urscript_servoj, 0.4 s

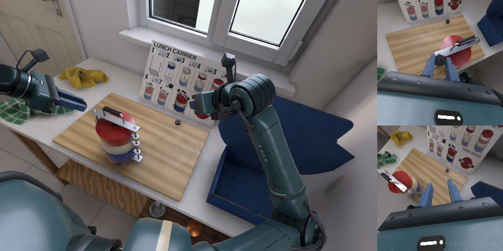R joints 52 57 -18 124 -102 91 17, 465 -237 1057, 60 38 -71, 53 -85 -1, 36. L joints 123 61 -117 132 -97 40 29, 430 118 988, 47 -52 -71, -74 -67 0, 25. Torso joints 315. Base. Camera 74 -215 1387, 67 -1 -74, 15 -98 14
servoj([0.9155, 0.9892, -0.3135, 2.1569, -1.7855, 1.5799, 0.3032]) # right
rq_move(172) # right
servoj([2.1484, 1.0628, -2.0389, 2.3005, -1.6875, 0.7052, 0.5093]) # left
rq_move(196) # left
set_torso([0.315])
set_base([0.000, 0.000, 0.0000])

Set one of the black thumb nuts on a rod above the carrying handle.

servoj([2.1363, 1.0621, -2.0422, 2.3028, -1.7114, 0.6978, 0.5255]) # left
rq_move(214) # left
